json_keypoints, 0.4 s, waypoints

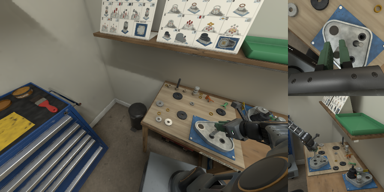R 344 -121 953, 46 36 -81, 62 -79 0, 16. Base. Camera 17 188 1408, 67 19 -72, 28 -96 0
{"arm": {"points": [288.5, -164.3, 1050.2, 332.7, -107.0, 952.9, 354.9, -135.2, 953.0]}, "base": [0.0, 0.0, 0.000]}

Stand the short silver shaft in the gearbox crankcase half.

{"arm": {"points": [284.7, -168.0, 1050.1, 332.8, -116.7, 952.4, 345.3, -132.3, 952.4]}}
